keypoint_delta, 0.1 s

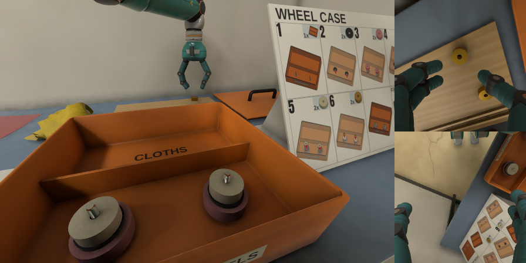R 189 -141 -18, 0 100 0, -71 0 71, 126, tips 0 -75 146, 12 74 147, -12 74 147. L -11 129 594, 0 100 -2, 98 0 -19, 46, tips 0 32 145, 12 -31 146, -12 -31 147. Base. Head 45 30. Camera 202, 0 50 87, 100 0 0

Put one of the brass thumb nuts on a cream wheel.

R500500500 L501509507504500501496500503t500500500i500500500m500499500
